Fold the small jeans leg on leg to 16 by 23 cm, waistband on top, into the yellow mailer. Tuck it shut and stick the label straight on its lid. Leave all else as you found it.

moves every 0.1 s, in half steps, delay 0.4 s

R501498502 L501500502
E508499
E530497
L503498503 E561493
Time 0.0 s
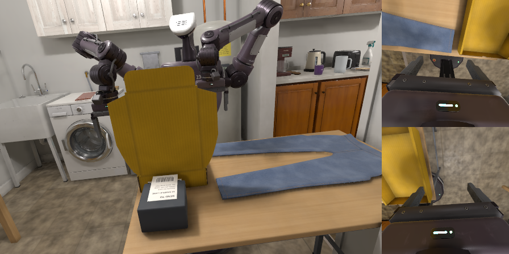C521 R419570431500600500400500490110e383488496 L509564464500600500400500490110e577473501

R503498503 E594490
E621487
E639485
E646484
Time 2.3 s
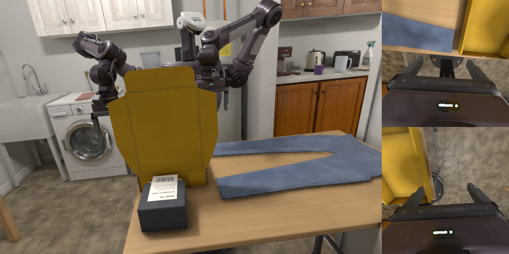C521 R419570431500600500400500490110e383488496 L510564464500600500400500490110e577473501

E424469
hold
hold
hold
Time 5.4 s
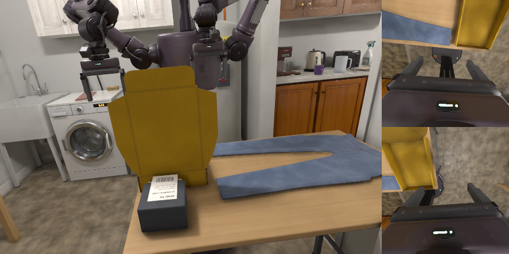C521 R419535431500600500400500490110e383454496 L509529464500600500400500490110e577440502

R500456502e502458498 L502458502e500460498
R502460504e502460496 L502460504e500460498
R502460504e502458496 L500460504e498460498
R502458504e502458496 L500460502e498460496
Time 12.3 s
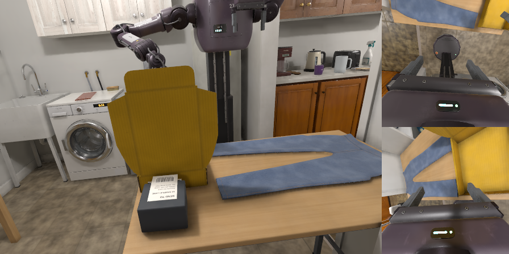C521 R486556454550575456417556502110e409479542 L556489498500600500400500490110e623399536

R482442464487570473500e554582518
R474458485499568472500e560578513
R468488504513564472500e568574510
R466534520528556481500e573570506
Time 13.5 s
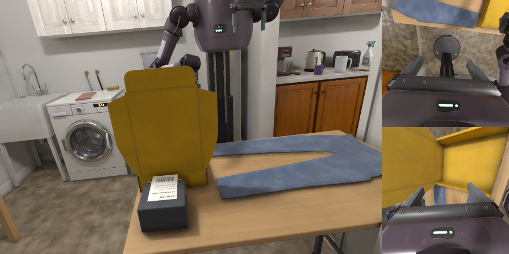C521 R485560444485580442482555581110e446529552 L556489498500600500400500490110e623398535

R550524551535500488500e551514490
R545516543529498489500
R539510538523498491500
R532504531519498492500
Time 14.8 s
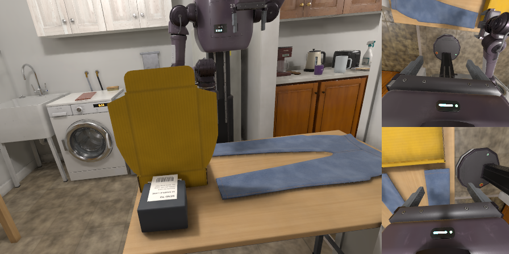C521 R506575468499600500490500600110e472538549 L556489498500600500400500490110e623399536

R500498504
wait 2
R498500502500500498500
hold
R500498502
hold
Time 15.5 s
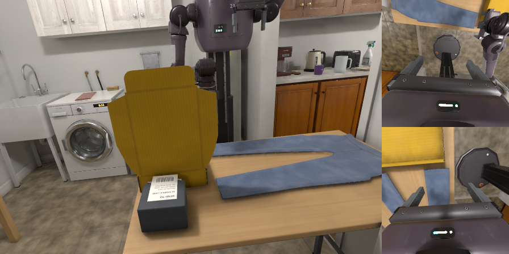C521 R507575469499600500490500600110e472538549 L556489498500600500400500490110e623399536

L498500500498498502500
L494504497498494504500
L489506495498492504500
L487506491499490506500
L485508488499488508500e507514475
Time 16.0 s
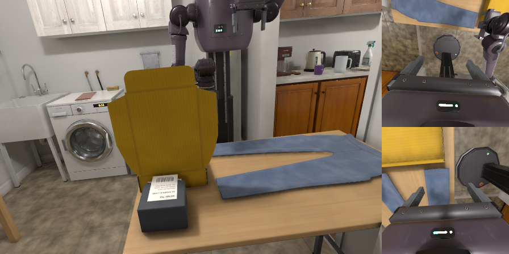C521 R506575469500600500490500600110e473538549 L556489498500600500400500490110e623399536

L480510486497484510500e511518471
L478512482497482512500e511520471
L476514481498478514500e513524468
L471516479498474516500e514526466
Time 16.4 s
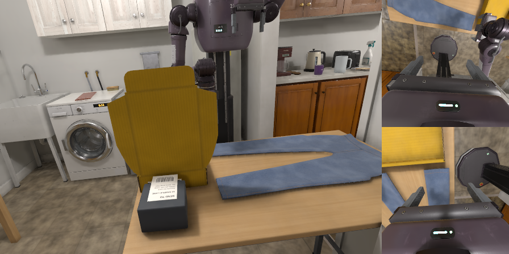C521 R506575469500600500490500600110e473538549 L554491496496600499401496484110e624400533

L469516477498472518500e516530464
L469516473500468520500e518536462
L468518469500464522500e518540462
L466520468503460526500e520544462
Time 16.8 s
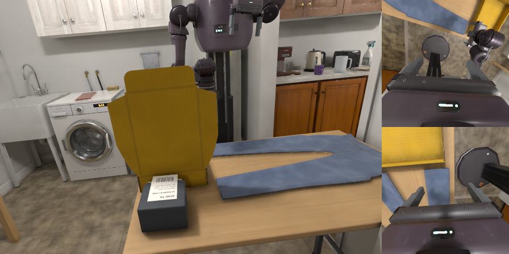C521 R506575469500600500490500600110e473538549 L549493492488599496405487471110e626404527

L466520466505456528500e520550462
L469520461505452528500e520556462
L471522459507450527500e520560464
L475524457509446529500e520564466
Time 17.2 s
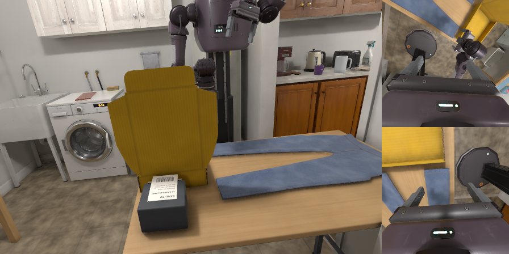C521 R506575469500600500490500600110e473538549 L543498486474596492418474449110e630412519

L479526454512440531500e518570468
L484528451516436532500e521574473
L492534449518434534500e522576479
L502538447518432534500e520580484
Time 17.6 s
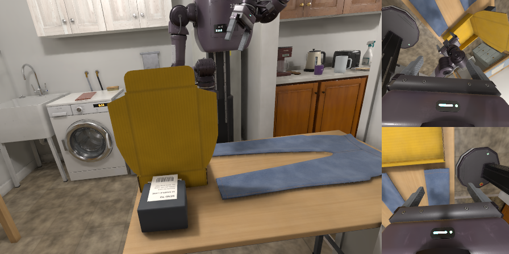C521 R506575469500600500490500600110e473538550 L536502477459590484448463423110e634423511

L510544449520428534500e519582488
L520550449522424534500e522586496
L533558450522422534500e520586502
L545566455522420532500e521586508
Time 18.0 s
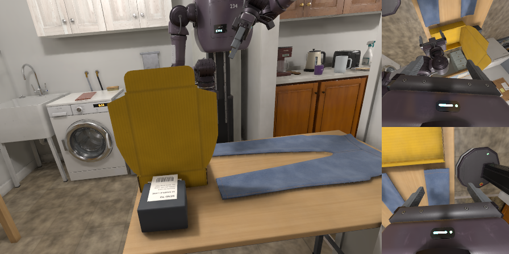C521 R506575469500600500490500600110e472538550 L532509465449581472500467406110e638439505

L556574463522418532500e518582516
L567580470521416530500e514580521
L578588481521414528500e515584528
L588594494519412526500e514580535
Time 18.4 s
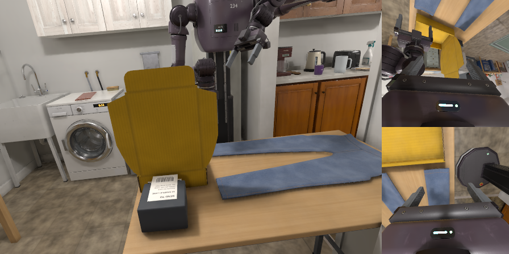C521 R506575469500600500490500600110e473538550 L537521453450574455558490419110e643457504

L597598507517412522500e514572539
L603596521512412519500e513568543
L602590533508412517500e511564545
L595576538500412518500e505560548
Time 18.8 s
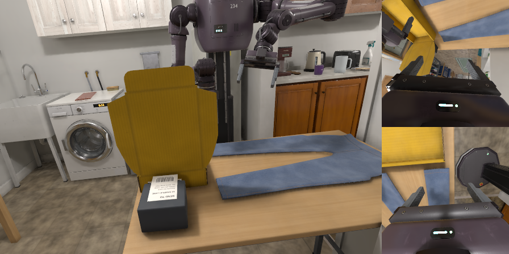C521 R506575469500600500490500600110e472538550 L551539446467573440594518471110e647475508

L574550530493412523500e497560543
L541514507482408536500e484564534
L503470475471408550500
L474434451464414556500
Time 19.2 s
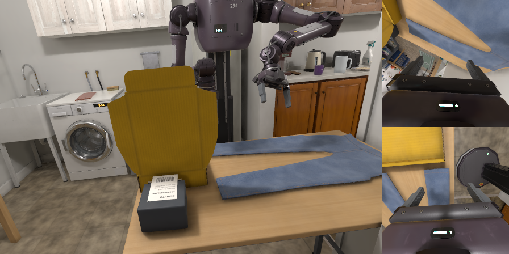C521 R507575469500600500490500600110e473538550 L574560449498577436587533537110e650490518

L465414442465420560500
L474410445469424564500
L489416455473426563500
L506426467477426561500
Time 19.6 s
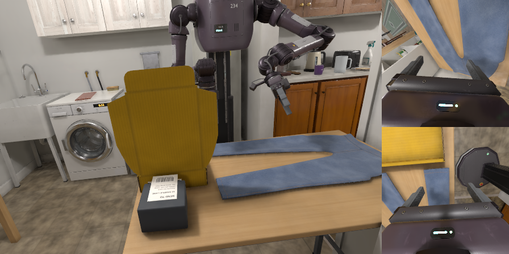C521 R507575469500600500490500600110e473538550 L584564450522572435532558575110e647504526

L520442478481426561500
L531460488487426560500
L538478500492426557500e445536514
L545496509498424555500e444536518
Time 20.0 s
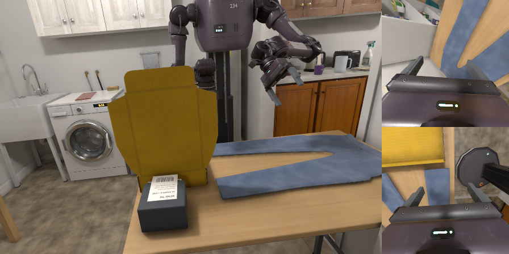C521 R506575468500600500490500600110e473538549 L579546439529569434458571556110e635517528

L548514519502424552500e452530522
L550530529504424550500e459526527
L550544537505422548500
L547554543507422543500
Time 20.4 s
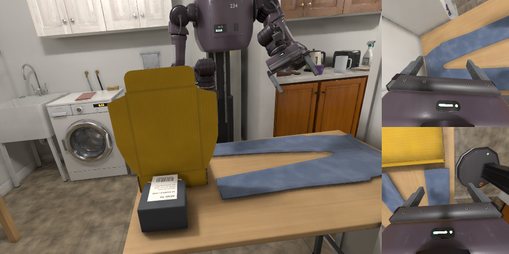C521 R506575469500600500490500600110e473538550 L585537435531577444410543510110e624525530

L546562547510424539500
L542564552512428535500
L538564554512432531500e470516536
L537562556511434525500e472512535
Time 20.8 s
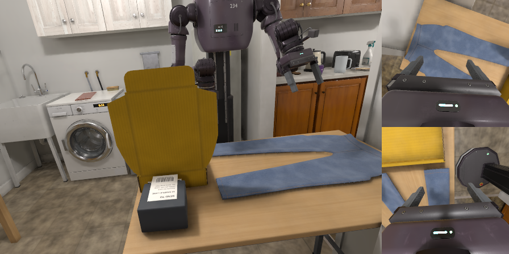C521 R506575469500600500490500600110e473538550 L596543441525590464411506455110e614532537

L530558555512440519500
L526552551512448515500
L524546550510454513500
L519538542509460511500
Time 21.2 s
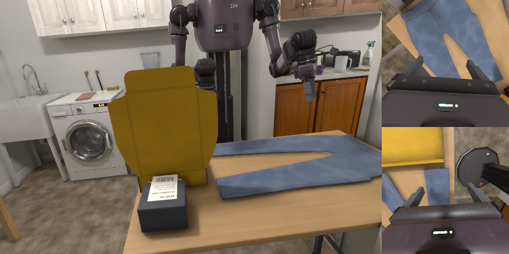C521 R506575469500600500490500600110e473538549 L606557451513598483450491414110e607536545

L514528535509470507500
L509520527507478505500
L506512517502486504500
L501506510502494500500
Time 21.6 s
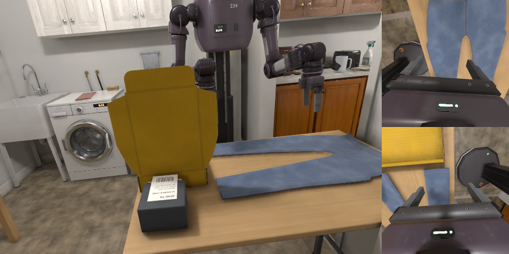C521 R506575469500600500490500600110e473538549 L612570463504600495490495401110e604537553

hold
L500498502500500500500
hold
hold
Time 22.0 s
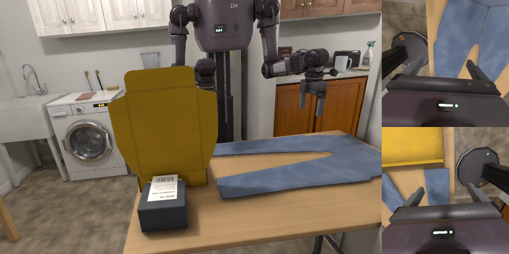C521 R506575469500600500490500600110e473538549 L614575468500600500509500400110e602538556

hold
hold
L498498504
hold
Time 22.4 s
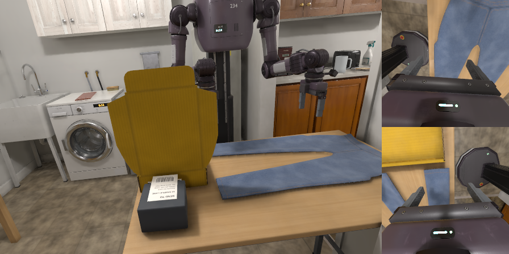C521 R506575469500600500490500600110e473538549 L615575469500600500510500400110e602538556

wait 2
B503502500
B511507500
B522514501
B533520501
B541524501
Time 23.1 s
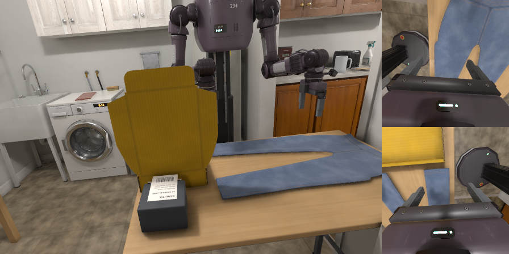C521 R506575469500600500490500600110e473538549 L614575469500600500510500400110e602538556

B545527501
B546528501
B543527500
B537523500
